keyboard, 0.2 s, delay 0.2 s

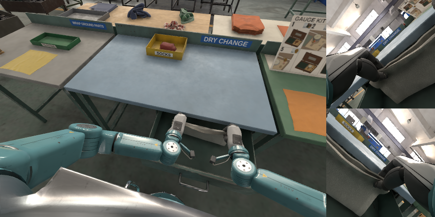R 295 567 293, 15 81 57, 21 -59 78, 5, tips 15 32 125, 21 50 126, 5 53 126. L 89 567 349, 15 81 57, -21 59 -78, 4, tips 15 -31 126, 22 -50 125, 4 -51 125. Base. Head 15 53. Camera 1396, 0 80 60, 100 0 0

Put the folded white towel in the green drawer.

R> a3 f5 s13 x5 L> a3 f4 s13 x4
